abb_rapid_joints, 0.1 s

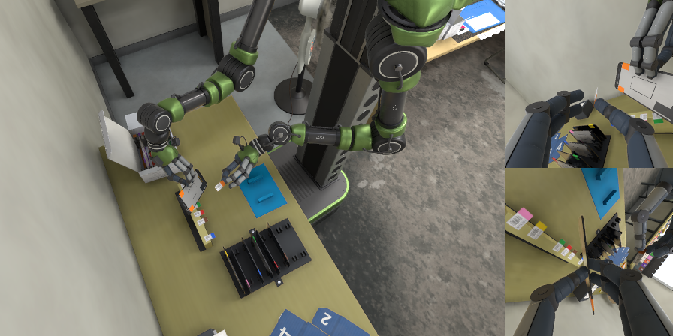R joints -15 26 84 12 -90 -113, 599 44 989, -21 70 -68, -67 40 62, 0, tips 0 -8 145, 12 6 146, -12 6 147. L joints -37 -23 116 -49 -38 106, 496 126 1016, 91 40 8, 35 -66 -67, 15, tips 0 17 146, 12 -16 146, -12 -16 147. Torso joints 682. Base. Camera 673 537 1963, -25 -38 -89, -84 55 0
T_ROB_R: MoveAbsJ [-14.8,26.0,84.0,11.7,-89.8,-113.2], vmax, fine, tool0;
T_ROB_R: g_MoveTo 0.0;
T_ROB_R: Set_thumb [0.0,-7.7,144.6];
T_ROB_R: Set_index [11.5,5.9,146.1];
T_ROB_R: Set_middle [-11.5,6.0,146.6];
T_ROB_L: MoveAbsJ [-36.8,-23.1,116.2,-48.6,-37.9,106.1], vmax, fine, tool0;
T_ROB_L: g_MoveTo 15.3;
T_ROB_L: Set_thumb [0.0,16.6,145.8];
T_ROB_L: Set_index [11.5,-15.7,146.5];
T_ROB_L: Set_middle [-11.5,-15.9,146.6];
Set_torso [682.4];
Set_base [0.0,0.0,0.0];

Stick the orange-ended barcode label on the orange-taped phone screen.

T_ROB_R: MoveAbsJ [-17.1,24.8,88.1,10.9,-92.2,-110.5], vmax, fine, tool0;
T_ROB_R: Set_thumb [0.0,10.6,135.2];
T_ROB_R: Set_index [11.5,-10.3,137.9];
T_ROB_R: Set_middle [-11.5,-11.3,138.1];
T_ROB_L: MoveAbsJ [-38.6,-20.7,113.8,-52.4,-39.0,112.8], vmax, fine, tool0;
T_ROB_L: g_MoveTo 22.6;
T_ROB_L: Set_thumb [0.0,20.8,145.1];
T_ROB_L: Set_index [11.5,-18.2,146.5];
T_ROB_L: Set_middle [-11.5,-18.4,146.6];
Set_base [0.0,-0.2,0.0];
